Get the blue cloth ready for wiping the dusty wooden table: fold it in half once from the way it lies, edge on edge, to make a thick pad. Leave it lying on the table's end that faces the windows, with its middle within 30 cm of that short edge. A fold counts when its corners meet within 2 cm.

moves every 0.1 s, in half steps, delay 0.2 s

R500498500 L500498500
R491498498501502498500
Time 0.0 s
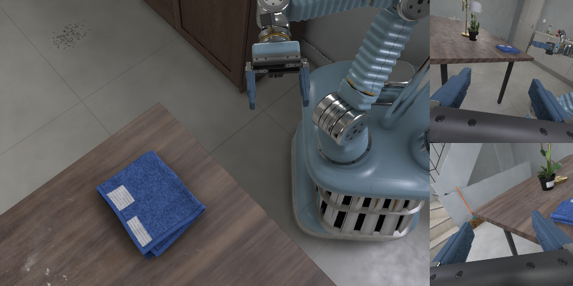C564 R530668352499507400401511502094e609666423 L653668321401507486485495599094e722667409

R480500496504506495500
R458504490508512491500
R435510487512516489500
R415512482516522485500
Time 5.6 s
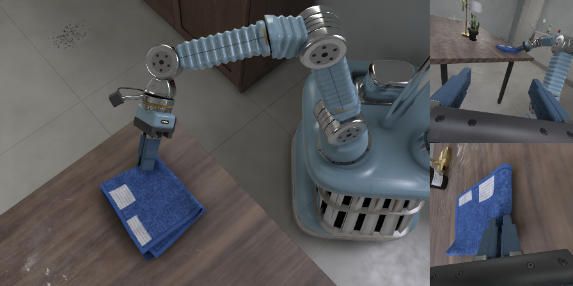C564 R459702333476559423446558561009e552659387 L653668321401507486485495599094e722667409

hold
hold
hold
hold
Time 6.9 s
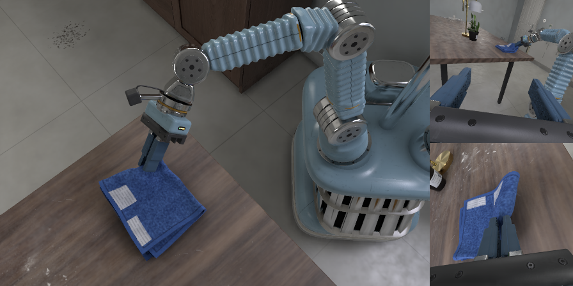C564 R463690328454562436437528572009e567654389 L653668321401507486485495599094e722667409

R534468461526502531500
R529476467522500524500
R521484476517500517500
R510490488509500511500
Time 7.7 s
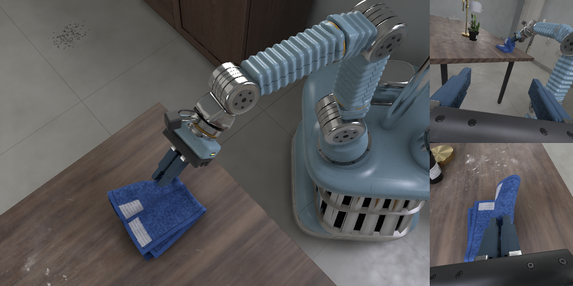C564 R471683319439560449434497575008e577653386 L653668321401507486485495599094e722667409

R502498501
R503498500502500501500
R508498491506500505500
R516498482513502509500e522498474
R526500470521504515500e543500447
R533502462530504520500e558504423
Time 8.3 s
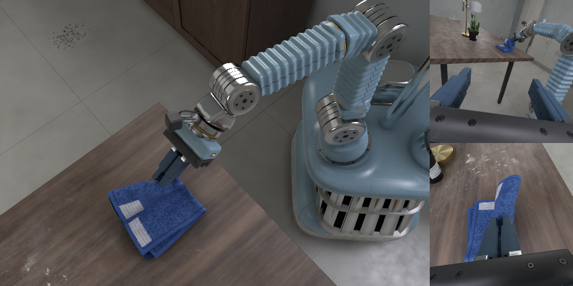C564 R471683317438560450434495575008e579652384 L653668321401507486485495599094e722667409

R534510458534504521500e560510412
R532516459536504520500e557514409
R527526465535504517500e551520412
R523530470537504516500
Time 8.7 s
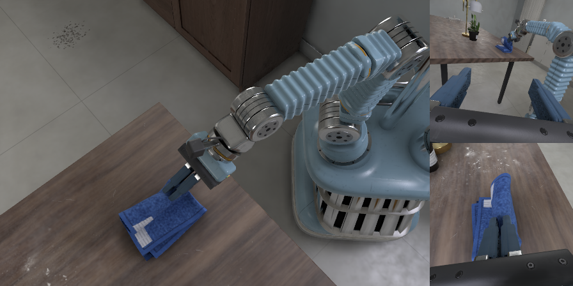C564 R477685310429560464438472574008e590654369 L653668321401507486485495599094e722667409

R517534475538506514500
R514534478538506514500
R510530485529506512500
R507520492522504508515
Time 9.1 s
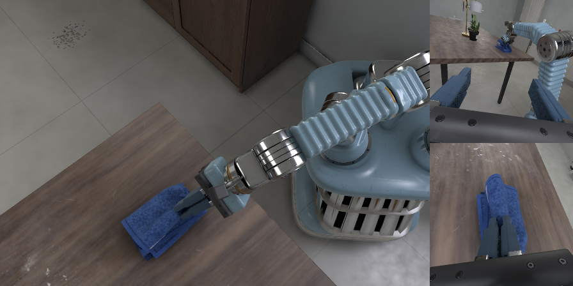C564 R481691304422560481445449566008e597659352 L653668321401507486485495599094e722667409

R503508497
R500498500504502501506
R499492504
R500488506498500499517
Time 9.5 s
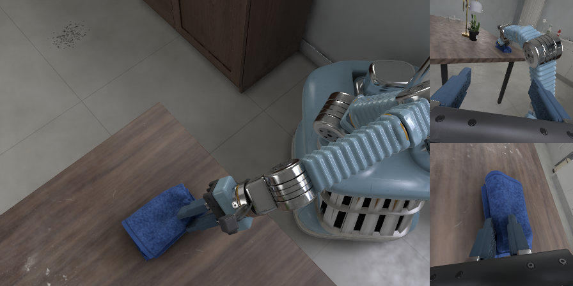C564 R482695302419558490449438560026e600663346 L653668321401507486485495599094e722667409

R506484508494498498500
R515484507488494495515
R526488507479492490500
R533498505473488485500
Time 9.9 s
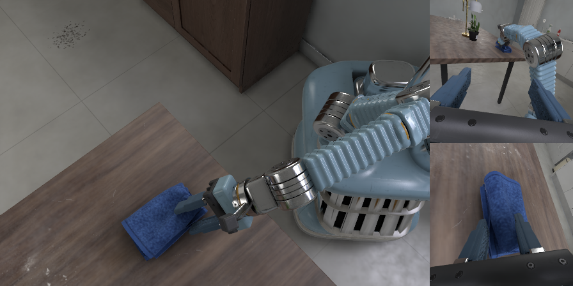C564 R483693303419558489448440561050e600661349 L653668321401507486485495599094e722667409

R533514499472488484500e507480556
R528528492472488487500e505488541
R519528490477492490500e502492528
R512522495482494493500e498494524
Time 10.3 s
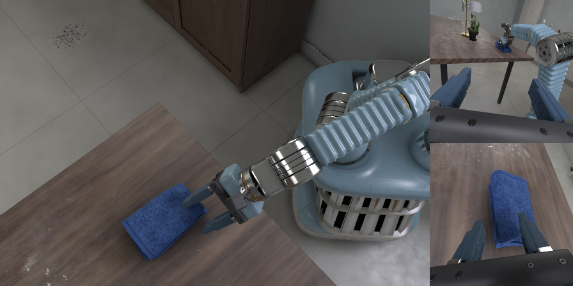C564 R489694303426562473439456566055e601657360 L653668321401507486485495599094e722667409

R506510500491496495500
R503504500
R502500501498500499500
R500498500
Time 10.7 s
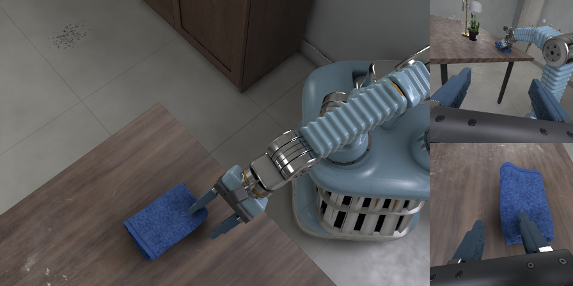C564 R491698302430562464435465567055e601656363 L653668321401507486485495599094e722667409

hold
hold
R500496503500500500503
R500486503
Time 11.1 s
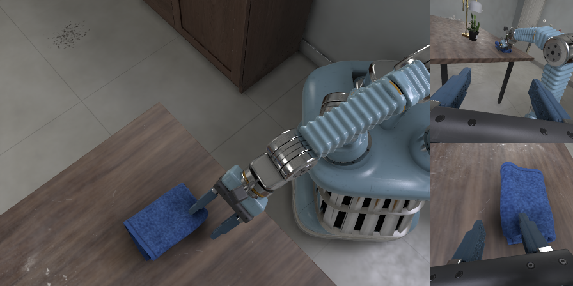C564 R491698301430562464435466568055e601656363 L653668321401507486485495599094e722667409

R502472504500500500506
R502454507498500499500
R501438514495500496507
R496436526489498491500
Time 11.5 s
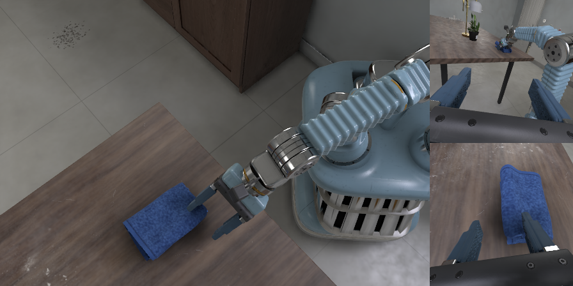C564 R492694302430562464435466568064e601656364 L653668321401507486485495599094e722667409

R490438542483496486507
R484446552477496480500
R480450560473496477507
R478454563471496475500
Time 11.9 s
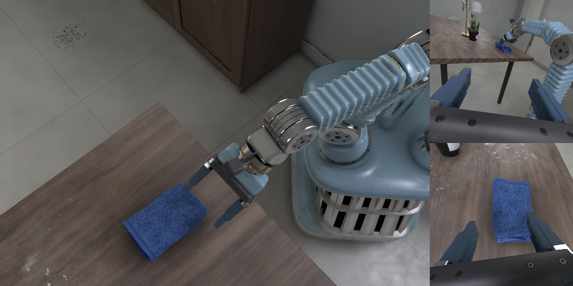C564 R490683309436564456431478569078e597654373 L653668321401507486486495599094e722667408

R479454564471494475506
R479454561471494478500
R480456557473494479503
R485464545479496482500
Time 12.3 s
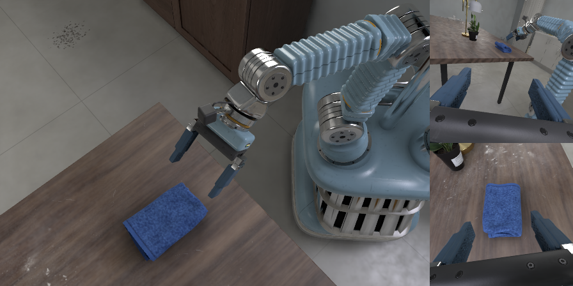C564 R486674320448563442427503568091e589652384 L653668321401507486486495599094e722667408

R490476531486498488500
R496486517492500493500
hold
hold
